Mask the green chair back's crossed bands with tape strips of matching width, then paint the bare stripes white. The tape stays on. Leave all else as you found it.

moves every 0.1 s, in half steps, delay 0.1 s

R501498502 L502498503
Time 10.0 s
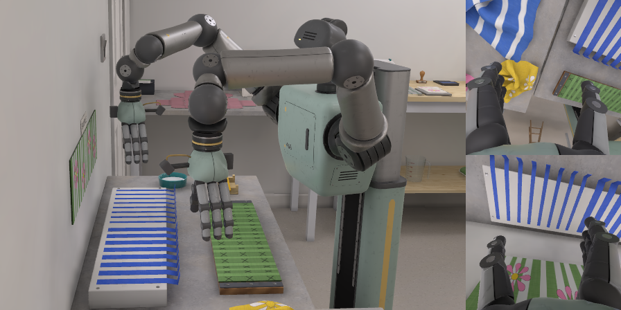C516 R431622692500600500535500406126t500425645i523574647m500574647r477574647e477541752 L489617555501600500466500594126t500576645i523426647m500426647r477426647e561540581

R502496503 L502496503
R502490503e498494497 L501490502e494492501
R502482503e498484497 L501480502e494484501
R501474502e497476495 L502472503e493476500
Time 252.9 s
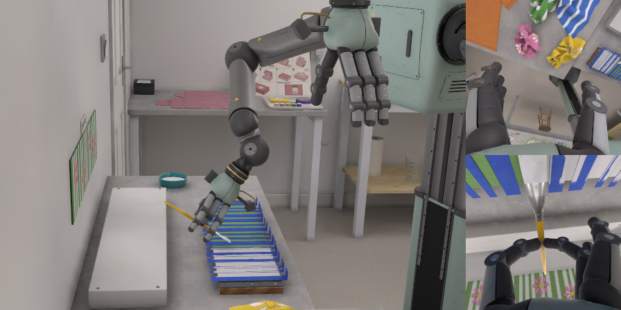C516 R484653638440579486515494401002t500487629i523578645m500507630r477577645e509557718 L542545492501600500461500592126t500576645i523426647m500426647r477426647e613468522

R599504528
R586508525
R562510521
R532522511
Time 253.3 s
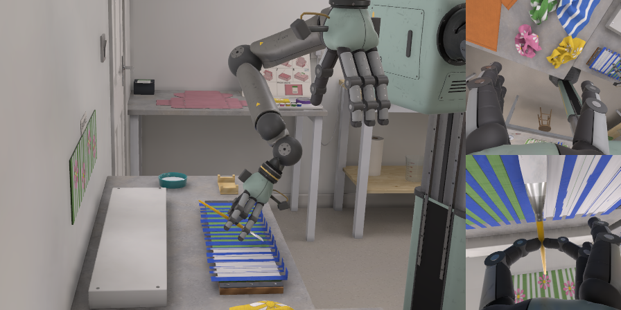C516 R505654644440579486515494401002t500487629i523578645m500507630r477577645e511559721 L542545492501600500460500592126t500576645i523426647m500426647r477426647e612468522

R507530503
R486520499
R474506500
R461498498e495488503
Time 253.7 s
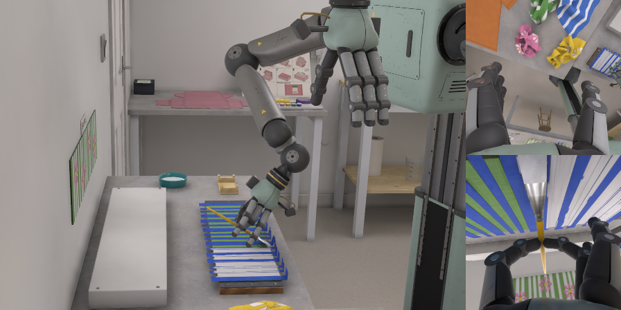C516 R507658645439578486515494401002t500487629i523578645m500507630r477577645e508558715 L542545492501600500460500592126t500576645i523426647m500426647r477426647e612468522

R450498498
R439498496
R436500495
R435498493
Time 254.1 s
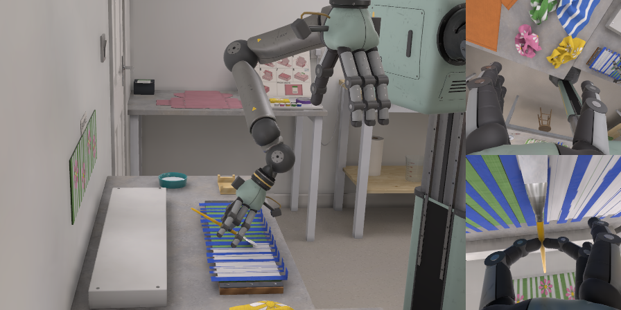C516 R496658644440579486515494401002t500487629i523578645m500507630r477577645e507555716 L542545492501600500461500592126t500576645i523426647m500426647r477426647e612468522

R436498495e491484494
R437498497e491484489
R435496493e492486486
R435498493
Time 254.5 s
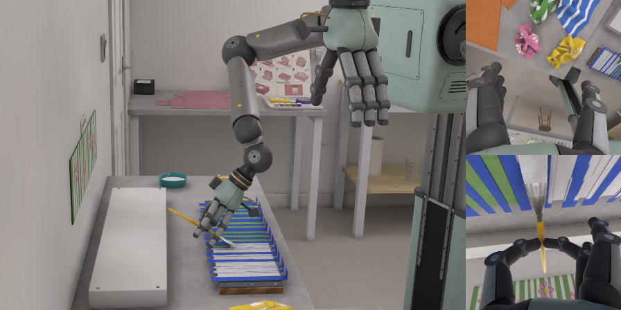C516 R482658643440579486515494401002t500487629i523578645m500507630r477577645e506552715 L542545492501600500460500592126t500576645i523426647m500426647r477426647e612468522

R437498494
R453498496
R471494499
R491478501
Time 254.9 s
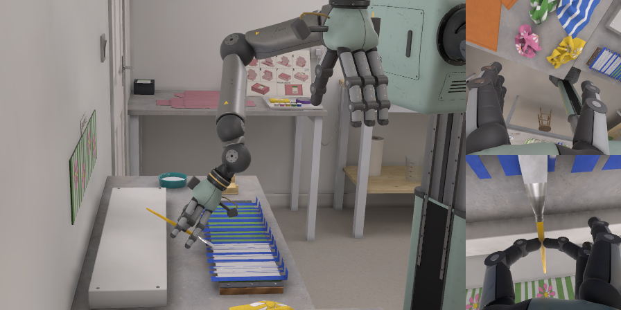C516 R469658641440579486515494401002t500487629i523578645m500507630r477577645e505550713 L542545492501600500461500592126t500576645i523426647m500426647r477426647e612468522

R507464503
R511474503
R506490501
hold
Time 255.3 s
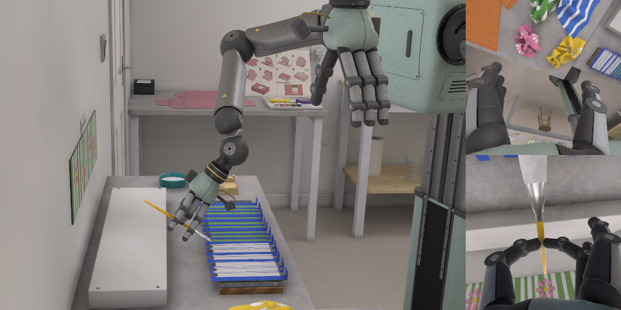C516 R468653641440579486515494401002t500487629i523578645m500507630r477577645e505548716 L542545492501600500461500592126t500576645i523426647m500426647r477426647e613468522

hold
hold
hold
R511486507500504504500
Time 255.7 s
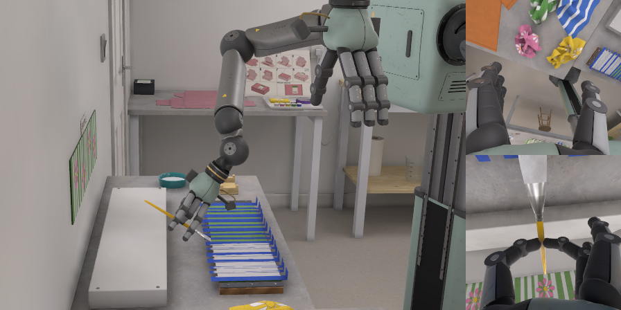C516 R468654641440579486515494401002t500487629i523578645m500507630r477577645e505548715 L542545492501600500460500592126t500576645i523426647m500426647r477426647e612468522

R523472514498512508500
R534458528498520513500e507508512
R534452545501522516500e510512520
R516464568500516512500e512488542
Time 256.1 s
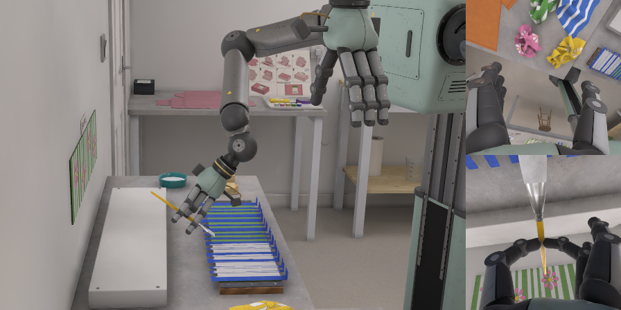C516 R472648644435575491507494400002t500487629i523578645m500507630r477577645e506549718 L542545492501600500461500592126t500576645i523426647m500426647r477426647e613468522

R493484591e512452561
R480496601e518440571
R478502605e534458582
R479502602e553482594
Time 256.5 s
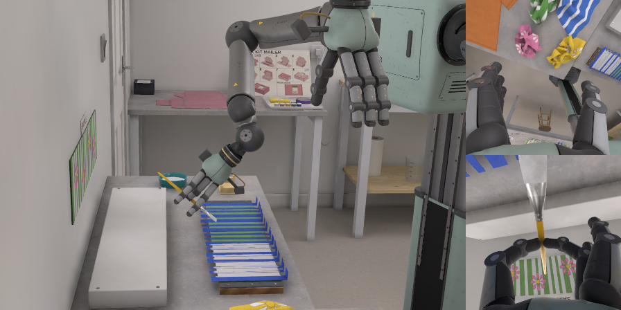C516 R472643662430572496501495400002t500487629i523578645m500507630r477577645e509542730 L542545492501600500460500592126t500576645i523426647m500426647r477426647e612468522

R480500601e569500596
R479500602e572502587
R476498599e567498571
R477498601
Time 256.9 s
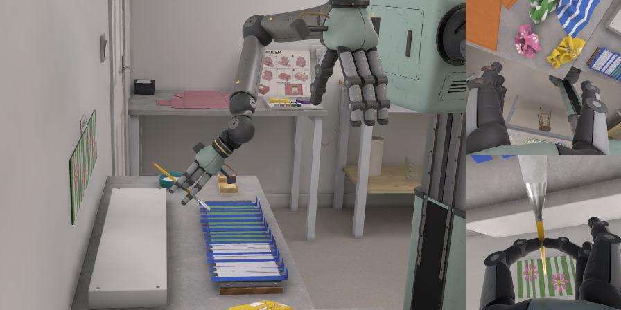C516 R467644684431572496500495400002t500487629i523578645m500507630r477577645e523540750 L542545493501600500460500592126t500576645i523426647m500426647r477426647e612468522

R477500601
R477500601499498503500
R477500601
R480502601m500486490
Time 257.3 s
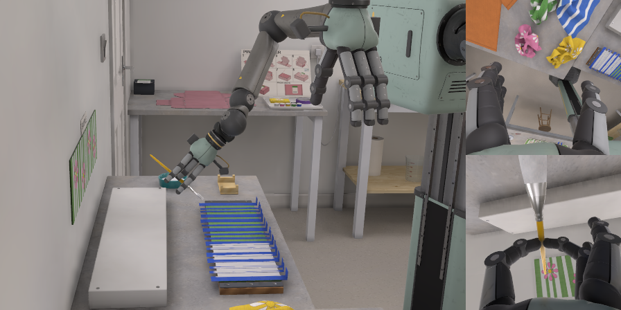C516 R462644706430572495501495400002t500487629i523578645m500507630r477577645e535536762 L542545492501600500460500592126t500576645i523426647m500426647r477426647e612468522

R479500602
R479500600
R481500599
R479500602
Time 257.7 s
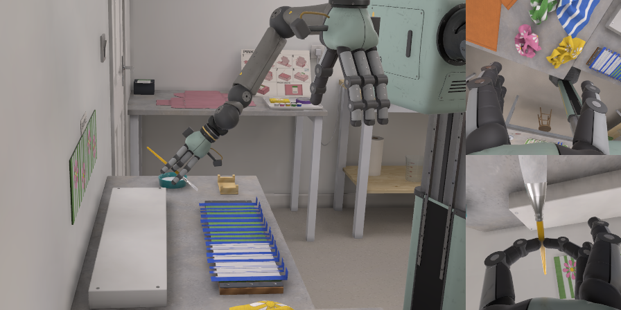C516 R457645728430572495502495400002t500487629i523578645m500507630r477577645e543533767 L542545493501600500460500592126t500576645i523426647m500426647r477426647e612468522

R477500601
R480500597
R480500601
R479498600
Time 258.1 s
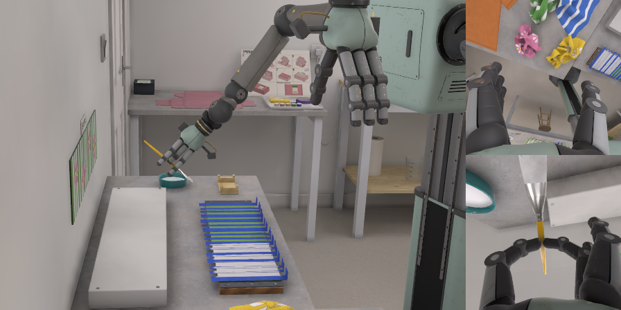C516 R452645750430572495501494400002t500487629i523578645m500507630r477577645e546532769 L542545493501600500460500592126t500576645i523426647m500426647r477426647e612468522

R480500597
R481500599
R482500593
R485498575
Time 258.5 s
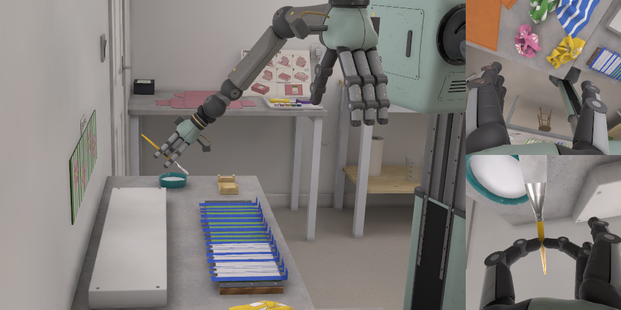C516 R447646772430572495501494400002t500487629i523578645m500507630r477577645e544534768 L542545493501600500461500592126t500576645i523426647m500426647r477426647e612468522

R491498550
R497498525
hold
hold
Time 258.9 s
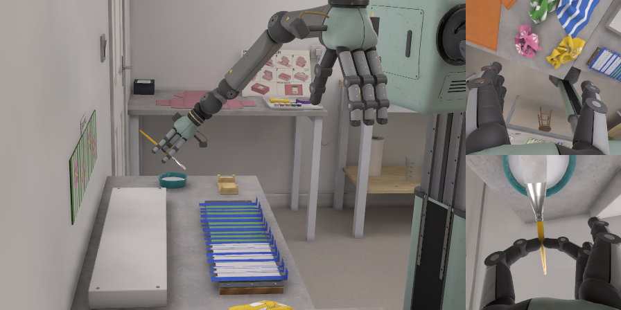C516 R444646785430572495501494400002t500487629i523578645m500507630r477577645e541537765 L542545493501600500461500592126t500576645i523426647m500426647r477426647e612468522

hold
R502496499
hold
hold
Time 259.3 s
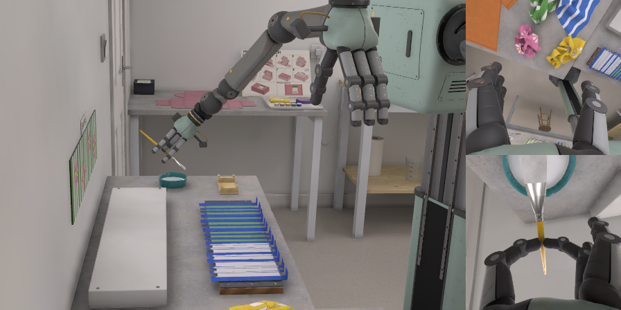C516 R444646785430572495501494400002t500487629i523578645m500507630r477577645e541537765 L542545493501600500460500592126t500576645i523426647m500426647r477426647e612468522

hold
R503496498
R505496497
hold
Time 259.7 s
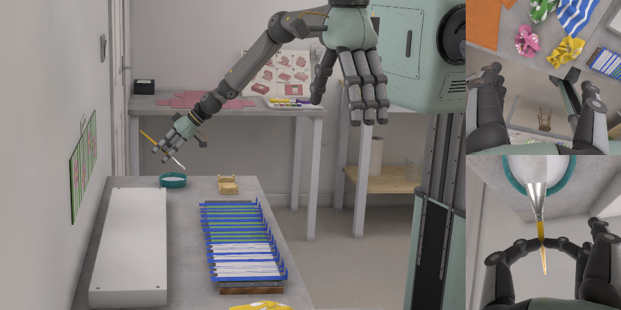C516 R444646785430572495501494400002t500487629i523578645m500507630r477577645e541537766 L542545493501600500461500592126t500576645i523426647m500426647r477426647e612468522

R502496499
R502496499
hold
R491500501
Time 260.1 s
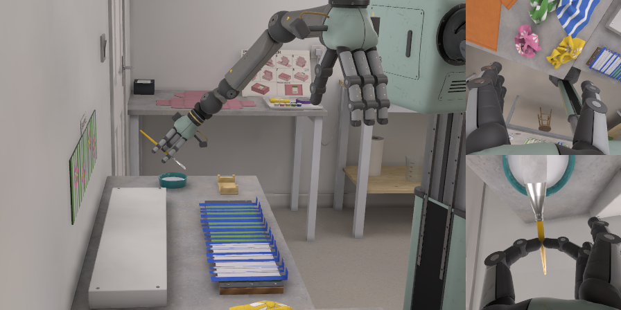C516 R444646784430571495501494400002t500487629i523578645m500507630r477577645e541537766 L542545493501600500460500592126t500576645i523426647m500426647r477426647e612468522

R472502508
R460516508
R459534509
R473546505
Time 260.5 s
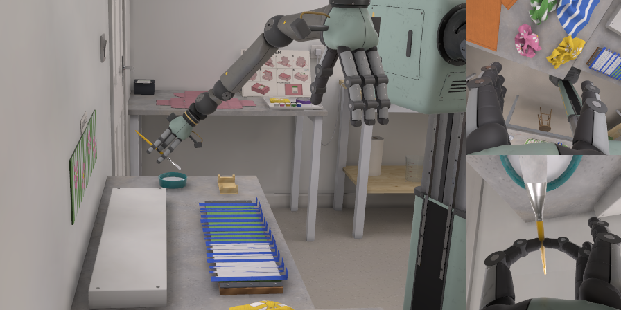C516 R438647786430571495501494400002t500487629i523578645m500507630r477577645e537542762 L542545493501600500460500592126t500576645i523426647m500426647r477426647e612468522

R489546502502502499500
R500530500
R504512500
hold
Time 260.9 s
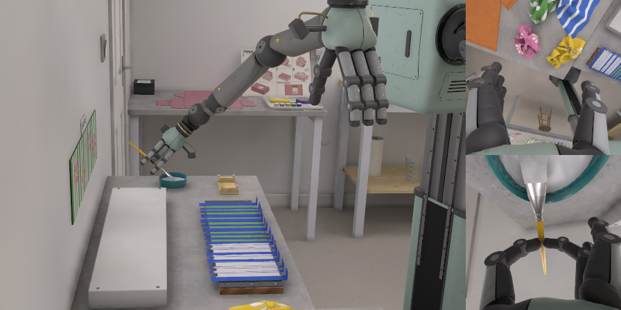C516 R434657786431572496501495400002t500487629i523578645m500507630r477577645e532556753 L542545493501600500461500592126t500576645i523426647m500426647r477426647e612468522

hold
R502490499
R502476499
R502466499e495462515
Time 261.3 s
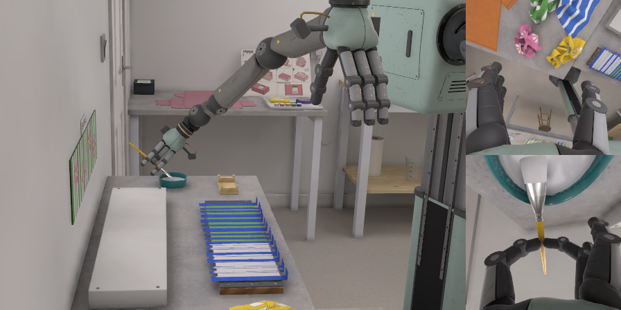C516 R434657786431572496501495400002t500487629i523578645m500507630r477577645e532556753 L542545493501600500460500592126t500576645i523426647m500426647r477426647e612468522

R503466498
R503472498
R504478500
R504482500
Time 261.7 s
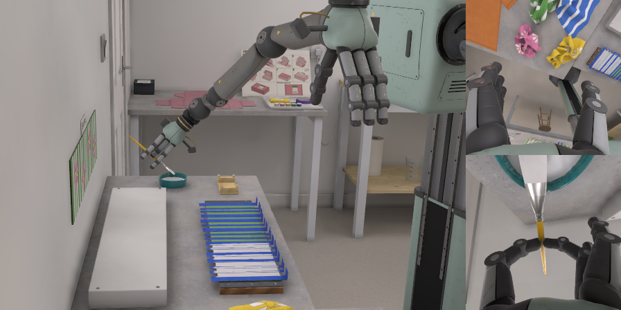C516 R434651786430572496501495400002t500487629i523578645m500507630r477577645e532548757 L542545493501600500461500592126t500576645i523426647m500426647r477426647e612468522

R502486499
R503484489
R508476471
R520474448498498501500
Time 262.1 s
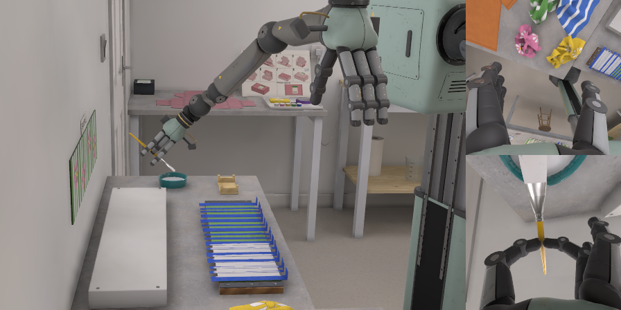C516 R434648786431572496501495400002t500487629i523578645m500507630r477577645e533544759 L542545493501600500460500592126t500576645i523426647m500426647r477426647e612468522

R532478422
R543484406499496498500
R547490401501496497500
R550496399501496497500
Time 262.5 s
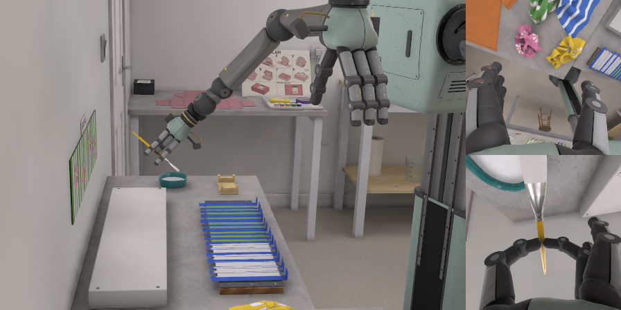C516 R440644771431572495502494400002t500487629i523578645m500507630r477577645e541535766 L542545493501600500460500592126t500576645i523426647m500426647r477426647e612468522

R549500397501496497500
R550500399499496498500
R550498401499496498500
R551498400498496497500
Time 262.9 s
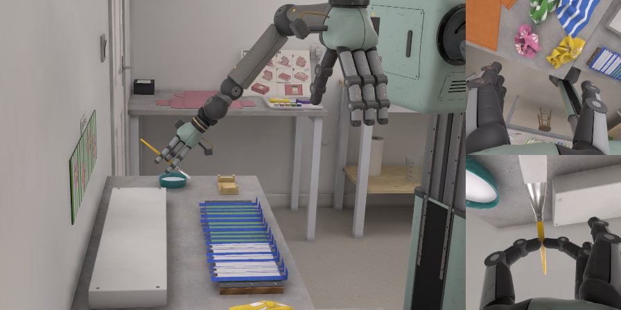C516 R451645749432573493505495400002t500487629i523578645m500507630r477577645e546532769 L542545493501600500460500592126t500576645i523426647m500426647r477426647e612468522

R551498403500496496500
R551498403501496497500
R549498400499496498500
R550500401499496498500
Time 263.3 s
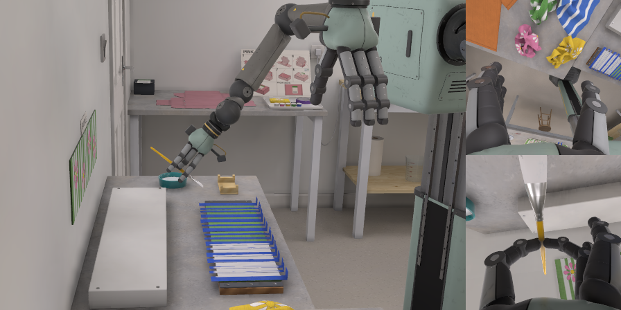C516 R462645727434575491507495400002t500487629i523578645m500507630r477577645e546532769 L542545493501600500460500592126t500576645i523426647m500426647r477426647e612468522

R551500400501494497500
R550498401
R551498403499496498500
R551500403498496497500e455518469
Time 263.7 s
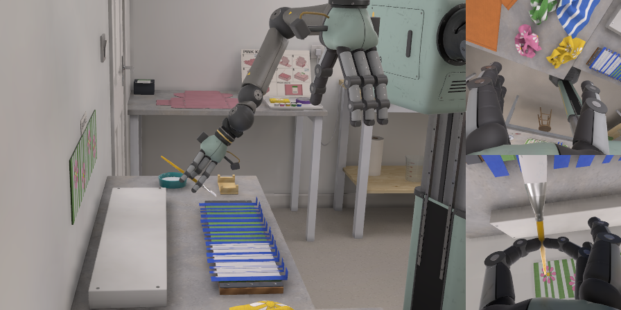C516 R472645705436576489510495401002t500487629i523578645m500507630r477577645e541535766 L542545492501600500460500592126t500576645i523426647m500426647r477426647e612468522

R550500401500496496500e447520460
R547498401501496497500e448530454
R551500403501496497500e451536450
R553502404501496497500e449538444
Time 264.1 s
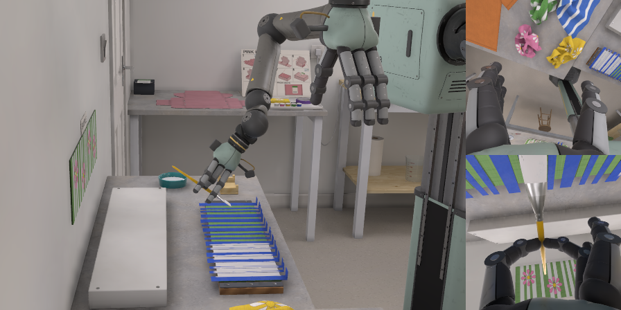C516 R483645684438577487513494401002t500487629i523578645m500507630r477577645e531540758 L542545492501600500461500592126t500576645i523426647m500426647r477426647e612468522

R557506409t500509494m500487491e448538438
R558512419499498498500
R563522431
R559524447
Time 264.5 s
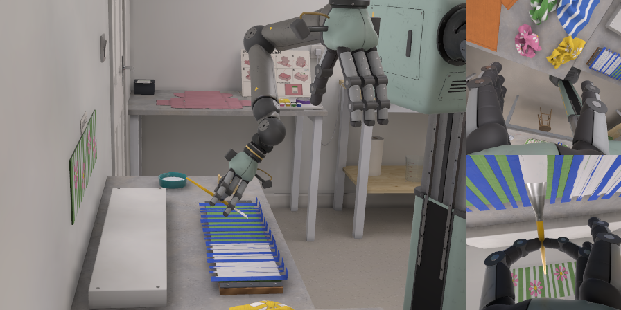C516 R495647664439578486515494401002t500487629i523578645m500507630r477577645e521549745 L542545492501600500461500592126t500576645i523426647m500426647r477426647e612468522

R550522462
R533514477
hold
R504500500
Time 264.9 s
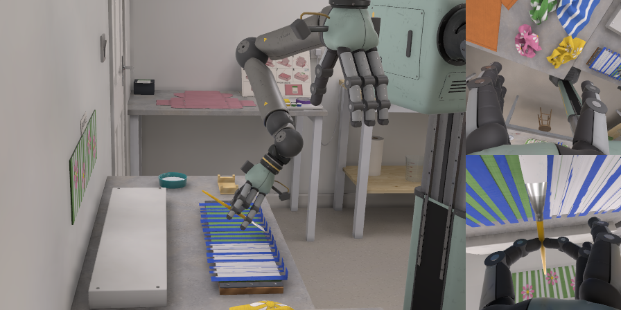C516 R505651655440578486515494401002t500487629i523578645m500507630r477577645e516556734 L542545492501600500461500592126t500576645i523426647m500426647r477426647e612468522

R502500503
Re500500500
hold
hold
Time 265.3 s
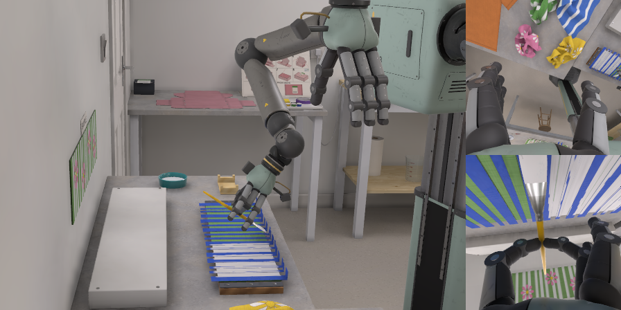C516 R505651654440578486515494401002t500487629i523578645m500507630r477577645e515555733 L542545492501600500461500592126t500576645i523426647m500426647r477426647e612468522

hold
hold
hold
R505500504
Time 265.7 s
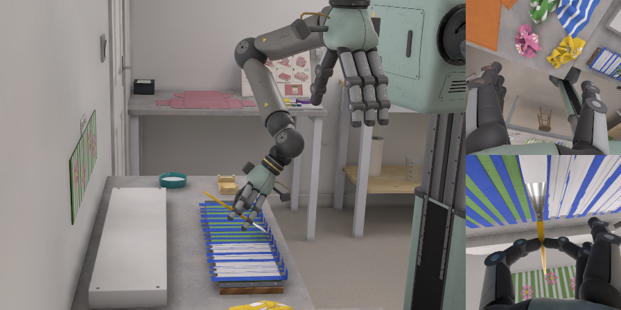C516 R505651654440578486515494401002t500487629i523578645m500507630r477577645e515555733 L542545492501600500460500592126t500576645i523426647m500426647r477426647e612468522

hold
R502500503
hold
hold
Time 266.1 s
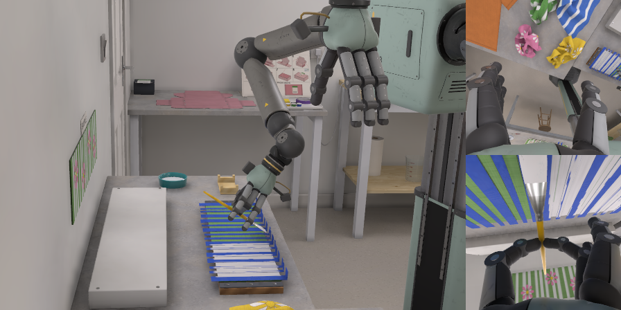C516 R505651655440578486515494401002t500487629i523578645m500507630r477577645e515555733 L542545492501600500461500592126t500576645i523426647m500426647r477426647e612468522

R514510501
R523522502
R514528503
R501530502e496512482
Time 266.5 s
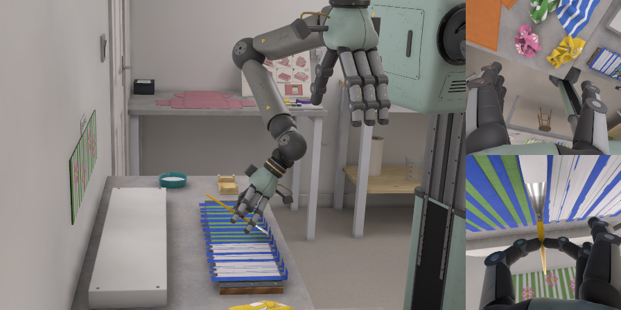C516 R507654655440578486515494401002t500487629i523578645m500507630r477577645e513555729 L542545492501600500461500592126t500576645i523426647m500426647r477426647e612468522

R490520499e506512501
R478506499e515510521
R462500500e520508532
R448498499e519506531
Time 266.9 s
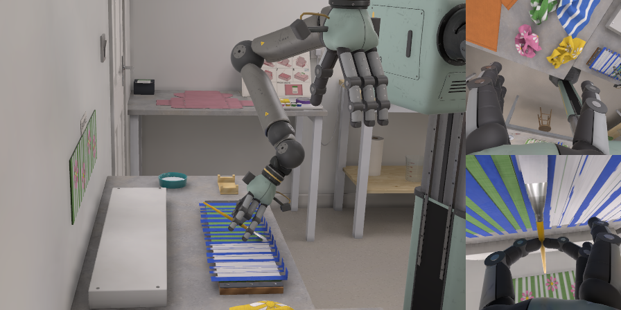C516 R505658654440578486515494401002t500488629i523578645m500507630r477577645e513557728 L542545492501600500461500592126t500576645i523426647m500426647r477426647e612468522

R441498496e514506519
R439498496e508502509
R436498495
R437498494
